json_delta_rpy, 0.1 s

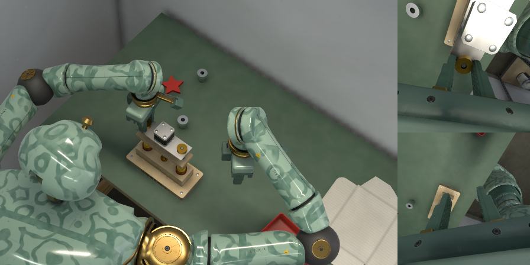R 353 -323 283, 0 0 -100, -95 -32 0, 42. L 457 -51 193, 0 1 -100, -98 18 0, 26. Base. Camera -310 -382 1578, 49 12 -86, 31 -95 4

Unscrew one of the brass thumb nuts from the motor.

{"left": {"grip": 0.00}}
